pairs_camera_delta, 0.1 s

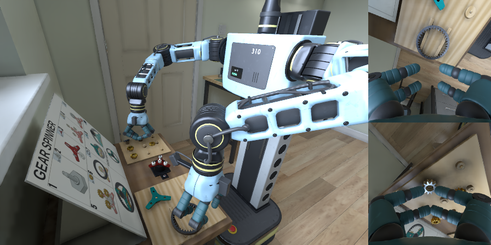R -199 82 770, -5 95 30, 99 8 -9, 15, tips 19 -15 109, 19 16 109, -19 8 105, -19 -5 105. L 40 204 398, -3 89 45, 61 -34 72, 29, tips 19 23 109, 19 -23 109, -19 -22 109, -19 23 109. Base. Camera 449, 3 -89 -46

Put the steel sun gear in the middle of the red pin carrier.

R: position x=+0 y=-23 z=-11 grip=-15 thumb thumb_x=+0 thumb_y=+4 thumb_z=-2 index index_x=+0 index_y=-6 index_z=-3 middle middle_x=+0 middle_y=+3 middle_z=+2 ring ring_x=+0 ring_y=-3 ring_z=+2 | L: position x=+0 y=+0 z=+0 rotation rx=-0.1 ry=+0.0 rz=+0.0 grip=+1 thumb thumb_x=+0 thumb_y=+0 thumb_z=+0 index index_x=+0 index_y=+1 index_z=+0 middle middle_x=+0 middle_y=+1 middle_z=+0 ring ring_x=+0 ring_y=+0 ring_z=+0 | base forward=+0 left=+0 turn_left=+0.0
